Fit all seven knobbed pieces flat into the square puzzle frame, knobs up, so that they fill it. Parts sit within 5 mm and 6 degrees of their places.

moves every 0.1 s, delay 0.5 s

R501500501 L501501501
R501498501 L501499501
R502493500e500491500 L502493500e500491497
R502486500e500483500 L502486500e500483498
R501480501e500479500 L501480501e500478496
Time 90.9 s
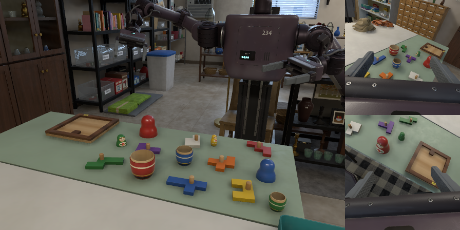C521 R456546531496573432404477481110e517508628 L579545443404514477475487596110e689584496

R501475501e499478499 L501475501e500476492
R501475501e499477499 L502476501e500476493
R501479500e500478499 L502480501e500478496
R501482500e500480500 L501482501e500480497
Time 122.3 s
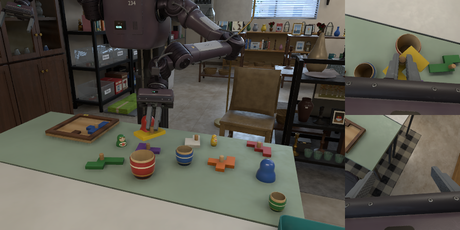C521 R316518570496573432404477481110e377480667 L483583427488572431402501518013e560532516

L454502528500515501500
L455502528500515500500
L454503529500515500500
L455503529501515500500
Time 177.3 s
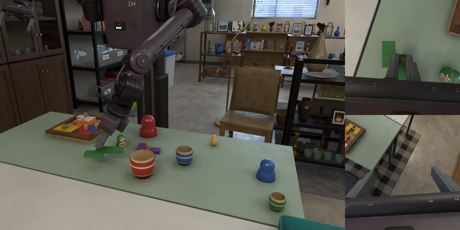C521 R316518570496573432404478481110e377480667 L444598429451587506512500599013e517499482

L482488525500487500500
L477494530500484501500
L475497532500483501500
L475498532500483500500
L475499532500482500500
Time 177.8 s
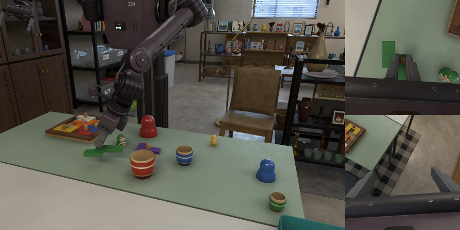C521 R316518570496573432404478481110e377480667 L443597430451587505509500600013e518498482

L475499533500482500500
L476498533500483500500
L476499534500483500500e476501497
L476500533500482500500
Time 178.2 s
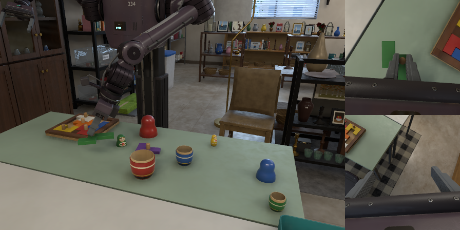C521 R316518570496573432404478481110e377480667 L433593443451587493486500599013e524497483

L476500532500482500500
L477501533500483500500
L477501534500483500500
L477501533500482500500
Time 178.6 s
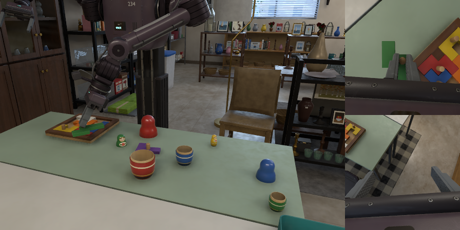C521 R316518570496573432404478481110e377480667 L421592457455587480460500592013e520499482

L477503533500482500500
L477503533499482500500
L478504532500483500500
L481510528500485500500
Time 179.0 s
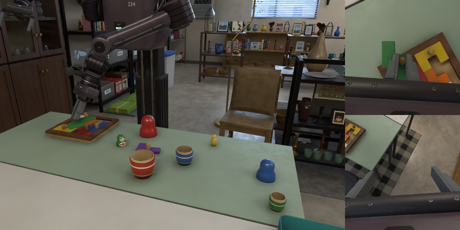C521 R316518570496573432404478481110e377481667 L410592472462587469437500578013e505502481

L486516522500488500500
L493518512
L499517504500498500500
L502511501
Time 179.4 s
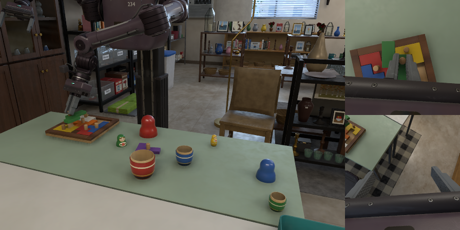C521 R316518570496573432404478481110e377481667 L399592486471587459418500558013e484508486

L502504500
hold
hold
L501502501
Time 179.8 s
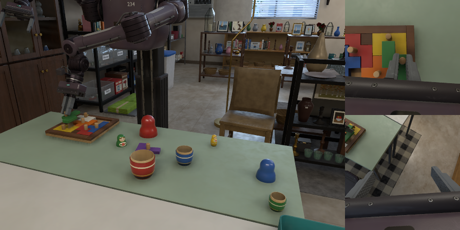C521 R316518570496573432404478481110e377481667 L392599496479587455410501543013e470515495

L501504500
L501505500
L501504500
L501503501
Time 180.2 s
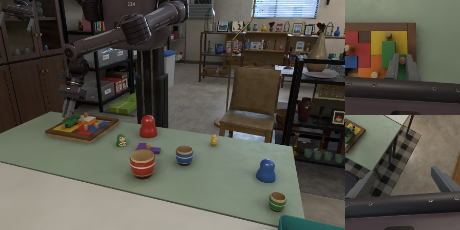C521 R316518570496573432404477481110e377481667 L393601496479587455409501542013e470516495

L501503501
hold
L501501500
hold
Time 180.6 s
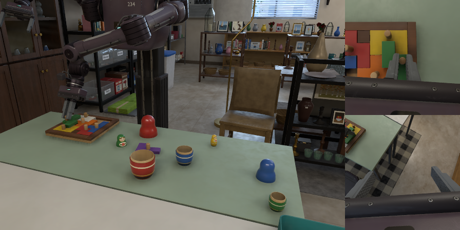C521 R316518570496573432404478481110e377481667 L393602496480587455409501542013e470516495

hold
L501503501
L501505501
L501505501
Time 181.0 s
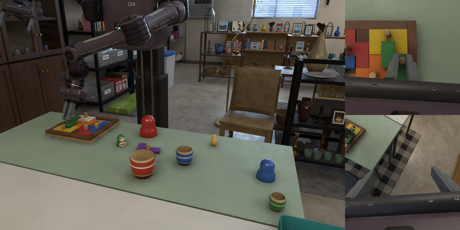C521 R316518570496573432404478481110e377481667 L392603496479587455409501542013e469517495

L501504500
L502503500
hold
hold
L501501501500500500514
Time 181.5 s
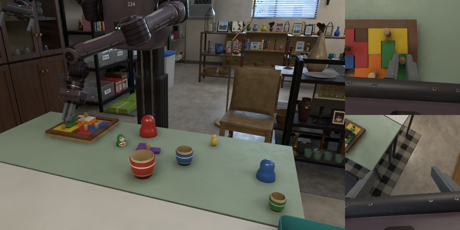C521 R316518570496573432404478481110e377481667 L393605496480587455409501542013e469517495

L501501501500500500511
hold
L501501500
hold
hold
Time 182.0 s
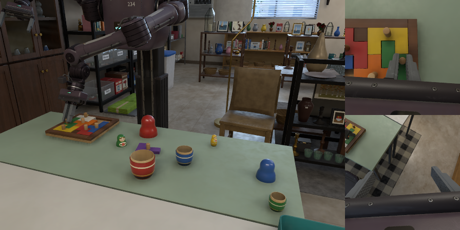C521 R316518570496573432404478481110e377481667 L393605496479587455409500542013e470518495

hold
hold
hold
L503486499
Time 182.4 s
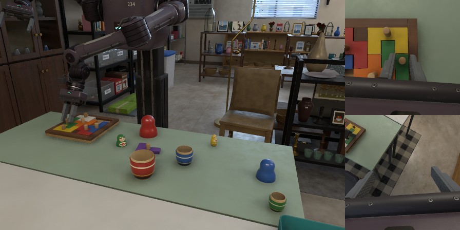C521 R316518570496573432404478481110e377481667 L393605496479587455409500543024e469518495

L507472497e504483493
L521472490500497500500e513480487
L536480483500495500518e522473482
L545489478500494500500e526466481
L548494476500494500500e532473483
L549497476500494500500e539485485
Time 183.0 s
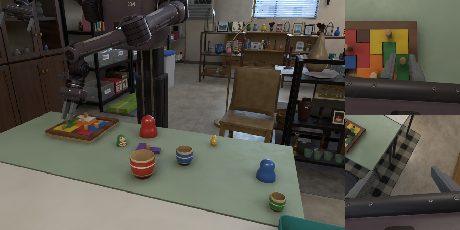C521 R316518570496573432404478481110e377481667 L393601495479587455409500543024e470517495

L549498476500493500500
L548499476500493500500
L548499476500494500500
L548500477500494499500
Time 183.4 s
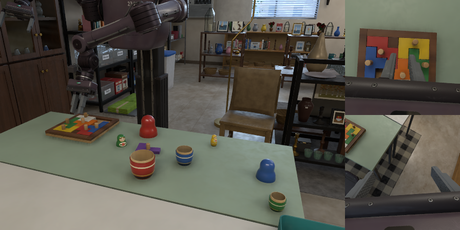C521 R316518570496573432404478481110e377480667 L409593487482587453407500536024e479505487

L548502477500494499500
L548502476500494500500
L548503476500493500500
L548504477500493500500
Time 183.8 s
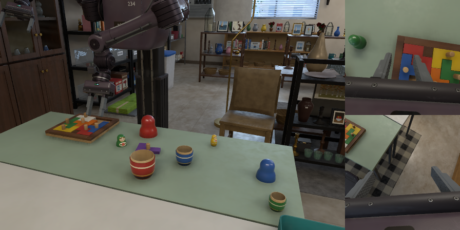C521 R316518570496573432404478481110e377481667 L430592476487587452404500526042e498501482

L548504477499494500500
L547505477499494500500
L544507479500495500500
L535511483500496500500
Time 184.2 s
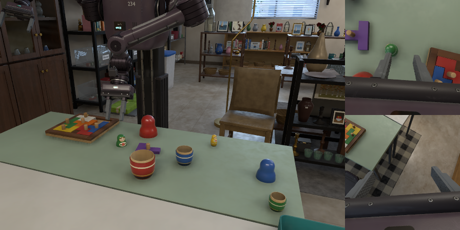C521 R316518570496573432404478481110e377480667 L451592465492587451401500517042e520499482

L524513489500497500500
L512509495
hold
hold
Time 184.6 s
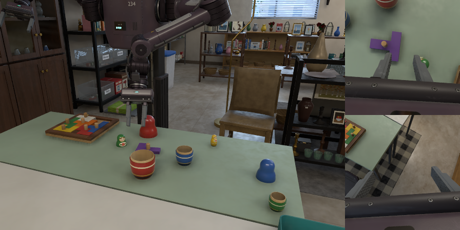C521 R316518570496573432404478481110e377480667 L472594455497586450400500507042e539498488

hold
L501509495500499501500
L502517490
L502520489
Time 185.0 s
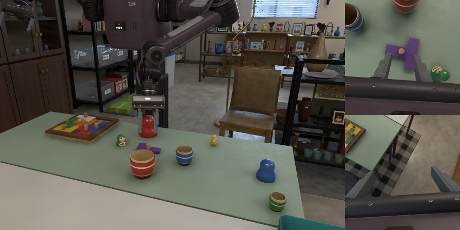C521 R316518570496573432404478481110e377480667 L480598451498587450400500504042e547499492

L501518491e492502496
L501515494
L501511497
L501507499
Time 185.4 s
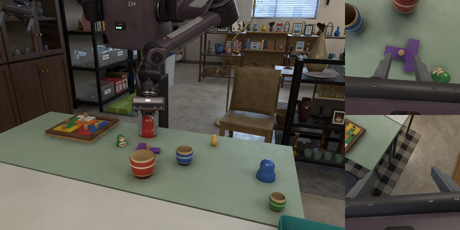C521 R316518570496573432404478481110e377480667 L481600449498587450400500503042e547500492

hold
hold
L501501501500500500460
L501501501500500500460
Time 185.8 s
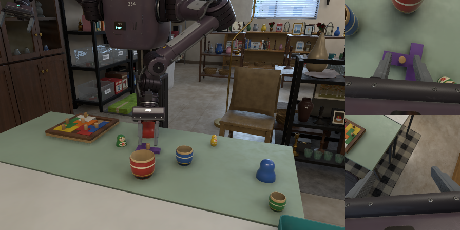C521 R316518570496573432404478481110e377480667 L481607445498587450400500503042e544502490

L501501501500500500460
hold
hold
L501501500500500500468
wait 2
L500500500
